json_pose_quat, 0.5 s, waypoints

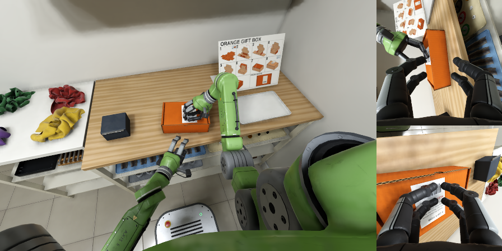R 541 -127 976, 13 57 -81, 16 79 59, 6, tips 18 -11 146, 18 11 147, -18 11 147, -18 -10 146. L 388 -59 972, 75 -55 -37, -30 22 -93, 54, tips 19 35 147, 18 -35 147, -18 -35 147, -18 35 147. Base. Head -14 56. Camera 99 -17 1566, 54 -14 -83, -24 -97 0
{"right": {"position": [0.541, -0.127, 0.976], "rotation": [0.037, 0.096, 0.946, 0.307], "gripper": 0.006, "thumb": [0.018, -0.011, 0.146], "index": [0.018, 0.011, 0.147], "middle": [-0.018, 0.011, 0.147], "ring": [-0.018, -0.010, 0.146]}, "left": {"position": [0.388, -0.059, 0.972], "rotation": [0.252, -0.376, 0.738, -0.500], "gripper": 0.054, "thumb": [0.019, 0.035, 0.147], "index": [0.018, -0.035, 0.147], "middle": [-0.018, -0.035, 0.147], "ring": [-0.018, 0.035, 0.147]}, "base": [0.000, 0.000, 0.000], "head": [-0.246, 0.977]}

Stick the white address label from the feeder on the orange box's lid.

{"right": {"position": [0.536, -0.146, 1.016], "rotation": [0.033, 0.104, 0.946, 0.307], "gripper": 0.023, "thumb": [0.018, -0.022, 0.148], "index": [0.018, 0.019, 0.147], "middle": [-0.018, 0.019, 0.147], "ring": [-0.018, -0.023, 0.148]}, "left": {"position": [0.390, -0.060, 0.972], "rotation": [0.250, -0.378, 0.739, -0.498], "middle": [-0.018, -0.034, 0.147], "ring": [-0.018, 0.034, 0.147]}}
